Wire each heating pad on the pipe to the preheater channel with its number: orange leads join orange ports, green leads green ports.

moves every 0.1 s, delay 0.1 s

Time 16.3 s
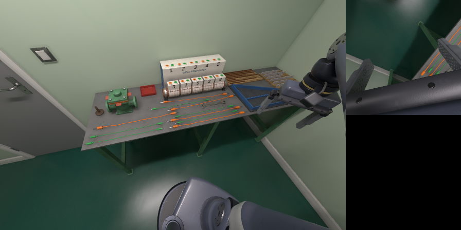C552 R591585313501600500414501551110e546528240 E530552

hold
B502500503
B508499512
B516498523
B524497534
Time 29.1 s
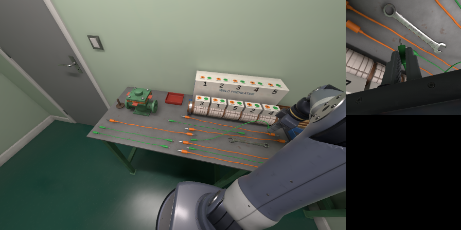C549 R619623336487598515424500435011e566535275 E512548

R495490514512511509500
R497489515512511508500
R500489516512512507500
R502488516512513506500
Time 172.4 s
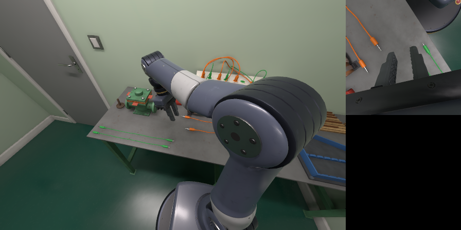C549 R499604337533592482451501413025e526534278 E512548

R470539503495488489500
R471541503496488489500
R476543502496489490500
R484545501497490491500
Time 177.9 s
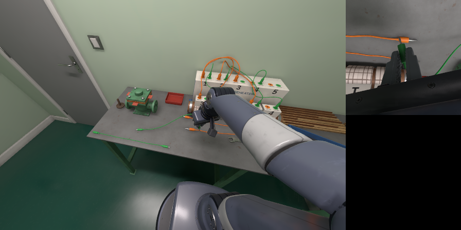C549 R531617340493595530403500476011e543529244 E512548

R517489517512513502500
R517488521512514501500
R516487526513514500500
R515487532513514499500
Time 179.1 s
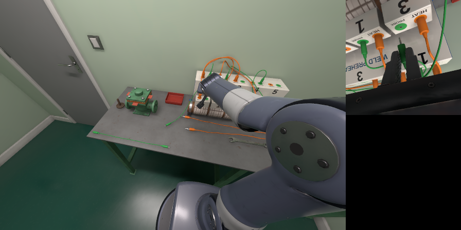C549 R549604387526566570406500535011e541530266 E512548

R503516511502502499500
R502510503
R501503500500500500500
hold
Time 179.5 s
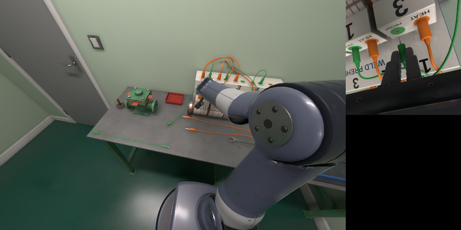C549 R550609392529564571407500537011e540531275 E512548

hold
hold
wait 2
R501500500
hold
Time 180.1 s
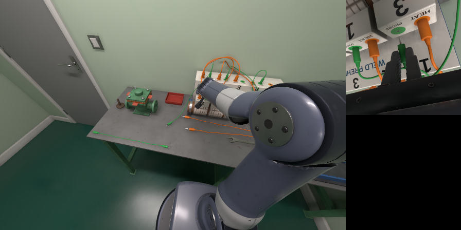C549 R550609392528564571407500537011e540531275 E512548

hold
R501499499
hold
R501502499
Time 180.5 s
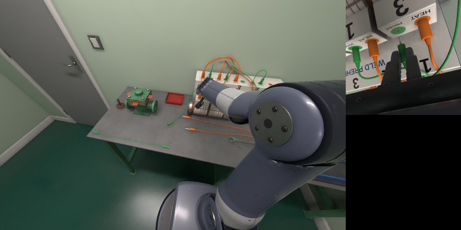C549 R550609392528564571407500537011e540531275 E512548

R500506499500500501500
R500508499
R500507500
R500506500
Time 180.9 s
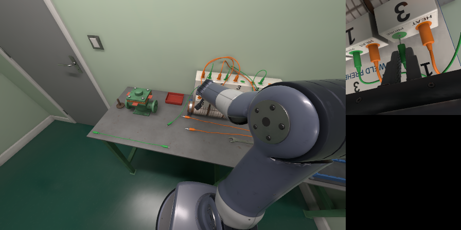C549 R550612392528564571407499537011e540532276 E512548

R500505499
R501504499
hold
hold
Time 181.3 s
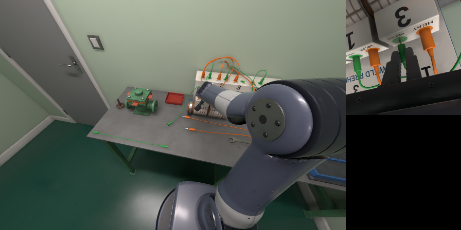C549 R550614392528564572407499537011e540532277 E512548

hold
R501508499
R501515500
R501516500
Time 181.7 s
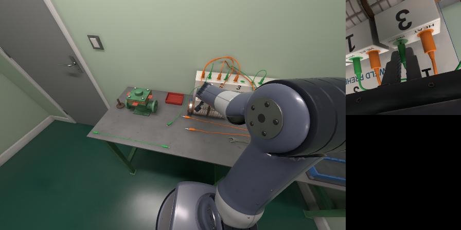C549 R550615392528564572407499537011e540532278 E512548

R502516500
R502516500
R502515500
R501510500
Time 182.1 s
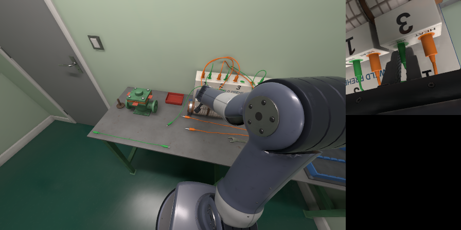C549 R550616393528562573407499537011e540532280 E512548

R501505499
R501501499
R501498499
hold
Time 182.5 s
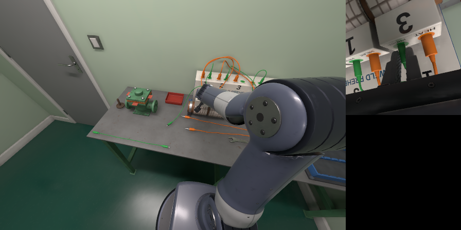C549 R550616392528564572407499537011e540532278 E512548

hold
R501499498500500500512
R500499497
R497493490
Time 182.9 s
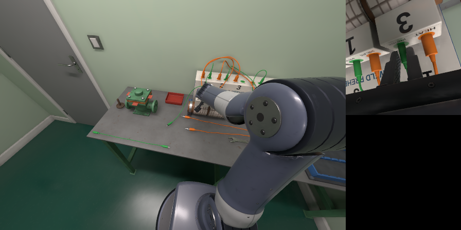C549 R550616392528564571407499537018e540532278 E512548

R494486483
R488481474496502502500
R483481469491503504500
R479484468487504506500
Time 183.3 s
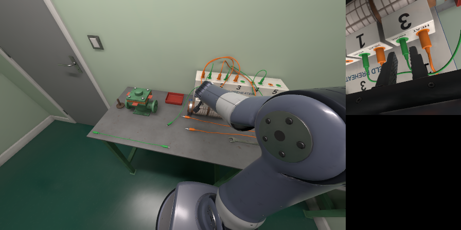C549 R546610383528568568408499539023e540530270 E512548

R477487470484505508503
R476488470483505508500
R476489470483505508500
R475489470483505509500
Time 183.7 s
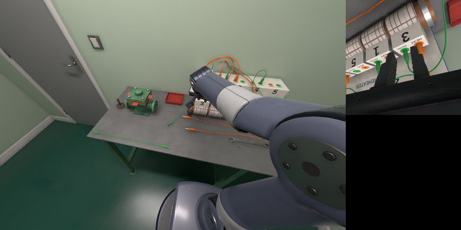C549 R536604370524584549411499546026e540529263 E512548

R476490472483505510500
R477492475483506510500
R477495479484506510500
R478499484484505510500
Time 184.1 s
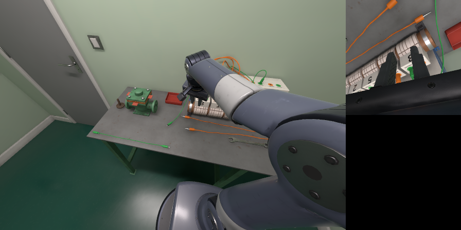C549 R526600359515596525415499553026e540529262 E512548

R480502488484505511500
R481507495484506511500
R482510500485506511500
R482515506485505511500
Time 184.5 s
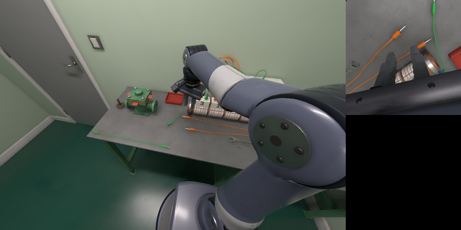C549 R517602355500600502420499560026e538531271 E512548

R484520512486505512500
R485526519486505512500
R486529524486505512500
R486532528486505513500
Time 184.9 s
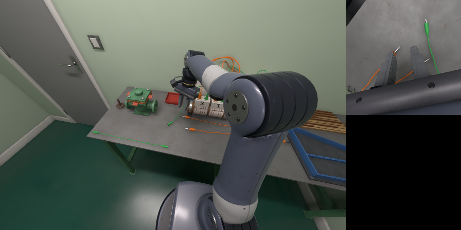C549 R509612361482596480425500566026e535536288 E512548

R487533528487506513500
R486538525489505512500
R484542519491504510500
R485541509493503507500
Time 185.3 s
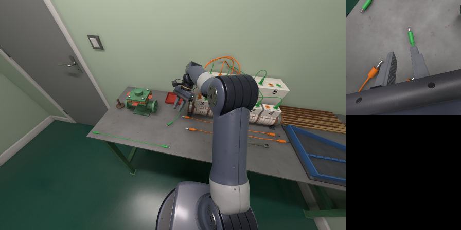C549 R503628373463586465431500572026e535549310 E512548

R487535500496502505500
R491527496
R494518495
R497508496
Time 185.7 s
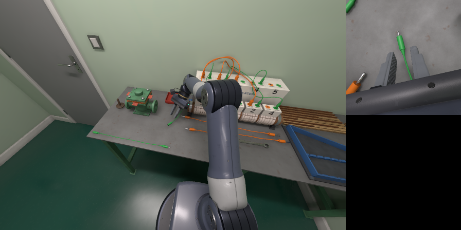C549 R498643373458582461432500574026e533558320 E512548

hold
hold
hold
R498504495500500500497
R495510490
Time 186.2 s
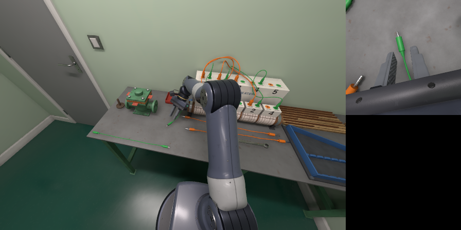C549 R497644373458582461432500574026e533558320 E512548

R494515487
R494516488
R495515492
R497511495
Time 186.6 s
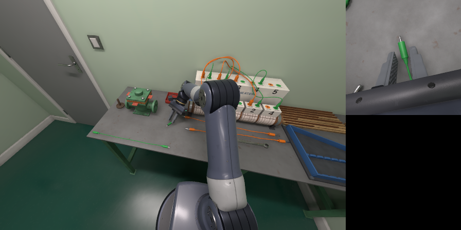C549 R494650368458582461432500574023e531558319 E512548

R500506498
R501501499
hold
R501500499500500500477
hold
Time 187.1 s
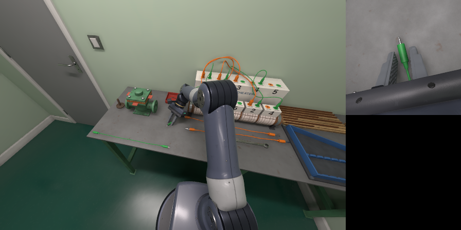C549 R493653368458582461432500574023e531559320 E512548

hold
hold
hold
hold
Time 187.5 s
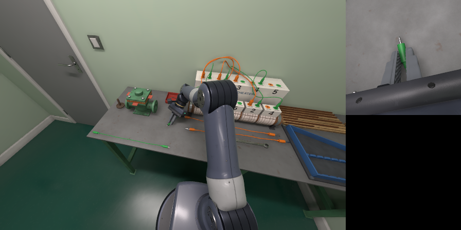C549 R494653368458582461432500574011e531559320 E512548

hold
hold
R501492499
R501482499
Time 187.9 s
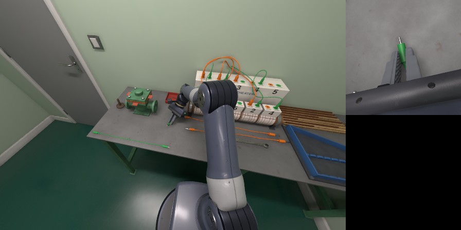C549 R494653368458582461432500574011e531559320 E512548

R503471498502499499500
R508463497502498498500
R516456496504497496500
R525454495506496493500
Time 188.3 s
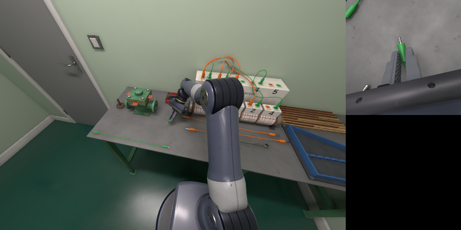C549 R495642367460583462431500573011e532554315 E512548

R533457493509495491500
R539461492511494490500
R541464492512494489500
R542464493513494488500
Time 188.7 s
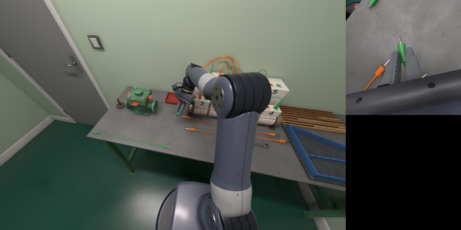C549 R508624365473592471426499568011e536543302 E512548

R542464493513493489500
R543464493513493490500
R543464495513494490500
R543464496514494489500
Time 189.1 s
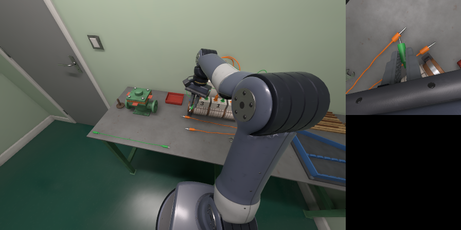C549 R527608363490599488420499560011e539535286 E512548

R543465499514493489500
R543466502515493490500
R543469506515493491500
R543470509515493491500
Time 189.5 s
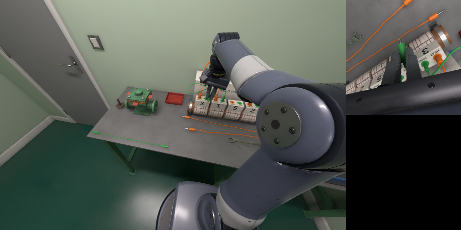C549 R545592363505599509414500551011e542531272 E512548

R543472513515494492500
R543474517516494492500
R542477523517493492500
R542480528517493493500
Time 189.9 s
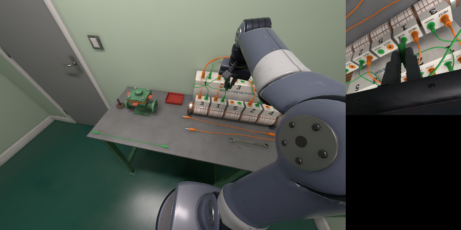C549 R564580368515593533409500542011e544530265 E512548

R541484534517494494500
R540487538516494494500
R539490542516494494500
R538492543516494495500
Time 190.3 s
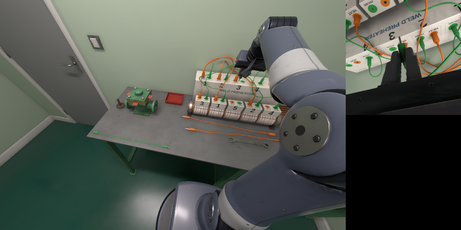C549 R582572382519581556405500533011e546530268 E512548

R537493543516494496500
R535496542516494496500
R529511534513495497500
R520527523510497498500
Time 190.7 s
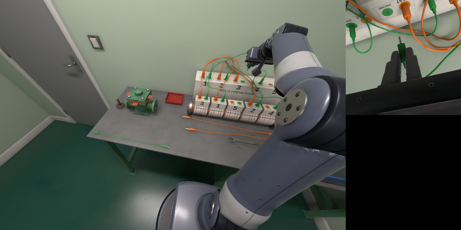C549 R599569401518564574403500524011e553533279 E512548

R510535512506498499500
R503535502
R499529498
R498519498
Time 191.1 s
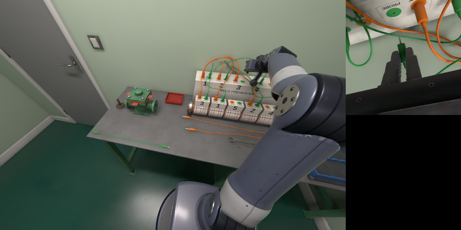C549 R604583407517557581402500520011e557536284 E512548

R499510499
hold
hold
hold
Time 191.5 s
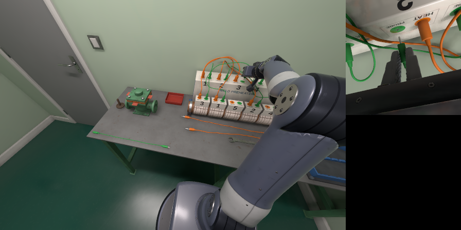C549 R604588407517557581402500520011e557536285 E512548

hold
hold
R499499499
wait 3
R500504500
R500508500499500500500
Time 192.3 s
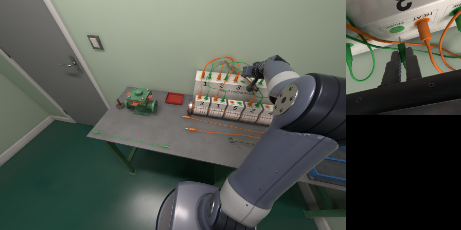C549 R604588407517557581402500520011e557536285 E512548

R500508500
R501506500
R501505499
R500504499
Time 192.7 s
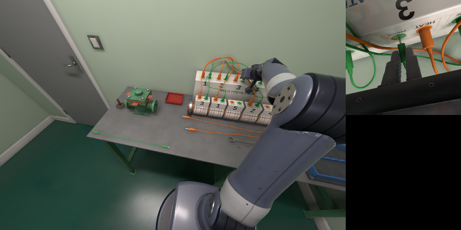C549 R604592407517558580402501520011e558536286 E512548

R500503499
hold
hold
R500508500
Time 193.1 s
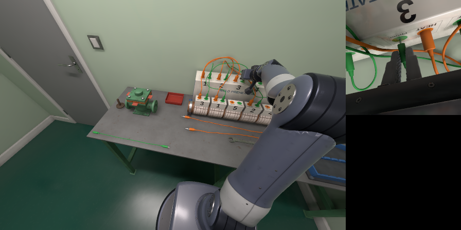C549 R604593407517557580402500520011e558536286 E512548

R500515500499500500500
R500517500
R500517500
R500516500497500501500
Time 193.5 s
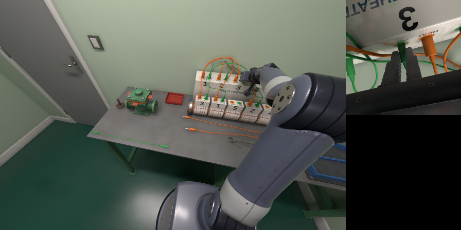C549 R604595408518556581402501520011e558537287 E512548

R501515500
R500510500
R500505500497500501500
R500501499
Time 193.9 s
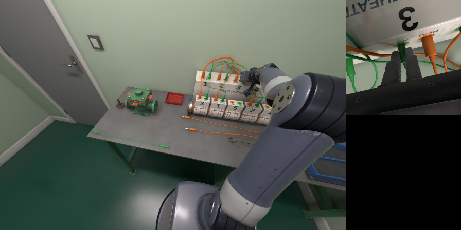C549 R604595407518556581402501521011e558537287 E512548

R500499499
R500498499
hold
hold
